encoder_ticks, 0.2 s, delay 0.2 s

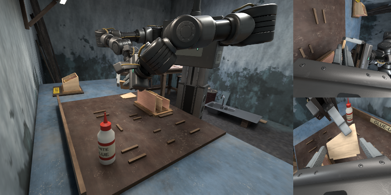R joints 83 33 -100 117 -20 -39 -80, 577 -21 149, 61 61 -50, 71 -71 0, 95. L joints 89 16 -100 61 -39 51 -55, 619 -6 163, -23 -82 -52, -41 -41 82, 5. Torso joints 755. Base. Camera 990 380 292, -75 -57 -33, -62 78 5
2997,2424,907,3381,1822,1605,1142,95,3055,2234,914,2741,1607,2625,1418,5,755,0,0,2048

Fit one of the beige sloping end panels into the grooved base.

3000,2429,907,3388,1820,1604,1145,104,3055,2234,914,2741,1608,2624,1418,0,755,0,0,2048
